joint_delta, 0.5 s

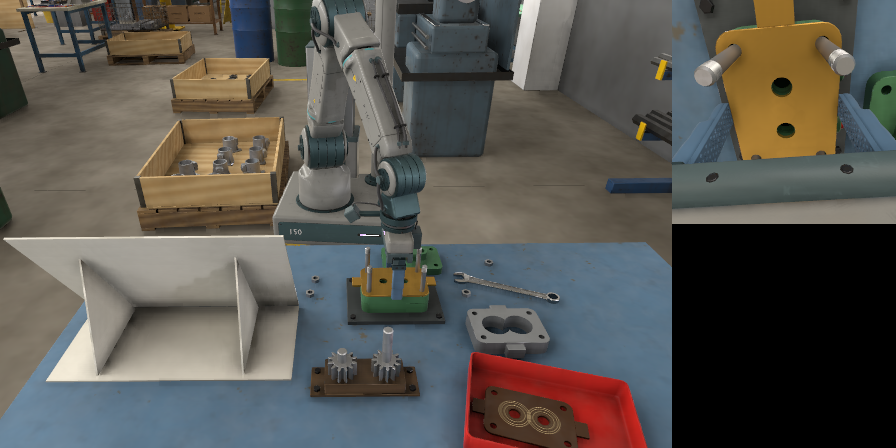R joints -17 23 10 114 -7 43 115, 468 193 63, 1 -1 -100, -99 -11 0, 92. Torso joints 451. Base. Camera 1234 164 635, -86 -10 -51, -11 99 -1

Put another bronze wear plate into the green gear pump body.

R499502500500499499501516 B500500500
